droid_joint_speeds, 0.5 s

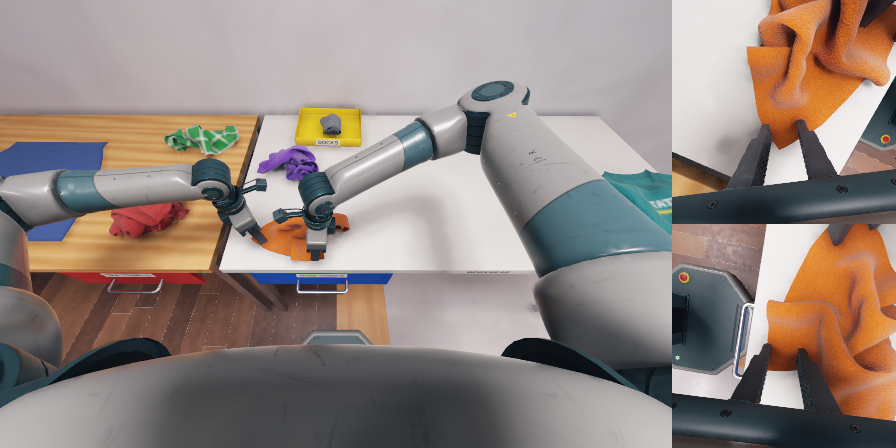R joints 86 9 -112 116 74 -66 19, 418 64 820, 0 11 -99, 100 4 0, 36. L joints 71 55 -94 126 68 -76 17, 472 240 820, 6 -9 -99, -84 -55 0, 36. Torso joints 715. Base. Head 0 57. Camera 125 2 1427, 54 0 -84, 0 -100 0

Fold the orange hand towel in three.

[-0.01, 0.00, -0.01, -0.01, -0.01, 0.01, 0.00, 0.72, -0.03, -0.01, -0.01, -0.02, -0.03, 0.02, -0.01, 0.72, 0.000, 0.000, 0.000, 0.000, 0.00, 0.00]
